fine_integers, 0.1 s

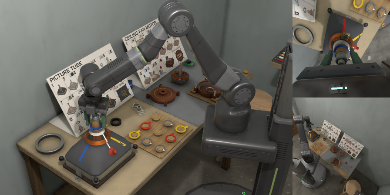R 591 207 203, 0 0 -100, -100 5 0, 56. Base. Camera 152 1361 1198, 16 -80 -58, -98 -20 0
59085,20681,20291,21645,-22693,-9,5609,0,0,0

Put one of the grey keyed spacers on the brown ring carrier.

59125,20666,22135,21658,-22707,-11,6309,10,-4,-4
